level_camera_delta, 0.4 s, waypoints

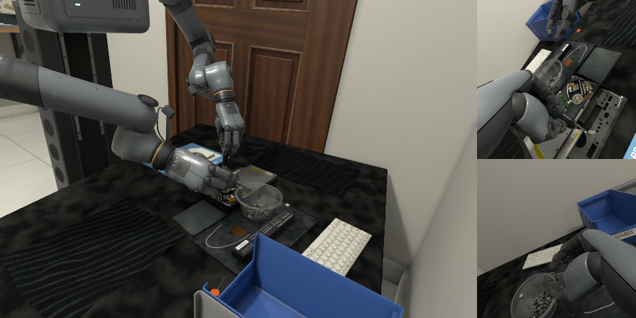R -1 325 571, 72 50 48, 56 -1 -83, 9, tips 17 29 123, 25 64 125, 6 44 75, -13 40 67. L -14 349 779, -1 100 1, -47 -1 88, 8, tips 15 -33 123, 24 -58 124, 6 -59 124, -14 -43 56. Base. Camera 960, 3 44 90, 100 -7 0

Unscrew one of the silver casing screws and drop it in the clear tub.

R500500500501500499499t500500500i500501500m500499500r500500500 L499502498501396497492t508463482i498522489m500518490r500500500 B500500500
